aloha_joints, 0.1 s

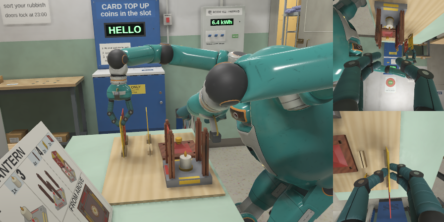R joints 121 46 -81 76 100 -89 56, 590 -80 140, 2 0 -100, 100 0 2, 0, tips 0 -8 146, 12 9 147, -12 8 147. L joints 93 123 -73 113 -9 72 -2, 372 293 260, 2 -87 -49, 100 2 0, 31, tips 0 25 145, 12 -24 147, -12 -24 147. Torso joints 388. Base. Camera 512 952 464, -9 -96 -27, -99 10 -3
[1.619, 2.144, -1.274, 1.978, -0.160, 1.255, -0.035, 0.25, 0.000, 0.025, 0.145, 0.012, -0.024, 0.147, -0.012, -0.024, 0.147, 2.104, 0.804, -1.413, 1.328, 1.742, -1.549, 0.982, 0.00, 0.000, -0.008, 0.146, 0.012, 0.009, 0.147, -0.012, 0.008, 0.147, 0.388, 0.000, 0.000, 0.000]

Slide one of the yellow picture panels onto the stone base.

[1.619, 2.145, -1.274, 1.979, -0.160, 1.256, -0.036, 0.25, 0.000, 0.024, 0.145, 0.012, -0.024, 0.147, -0.012, -0.024, 0.147, 2.120, 0.806, -1.403, 1.320, 1.751, -1.571, 0.978, 0.00, 0.000, 0.022, 0.125, 0.012, -0.014, 0.134, -0.012, -0.014, 0.134, 0.388, 0.000, 0.000, 0.000]
